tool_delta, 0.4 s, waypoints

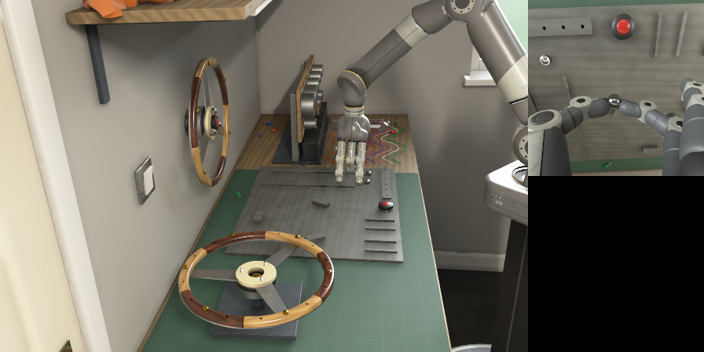R 239 735 1584, -1 100 -3, -26 -3 -97, 12, tips 0 -21 158, 30 99 175, 0 14 160, -30 94 177. Base. Camera 879, -2 43 90, 100 6 0

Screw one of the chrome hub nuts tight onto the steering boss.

R454632490500501464488t500504498i500500500m500493496r500500500 B500500500
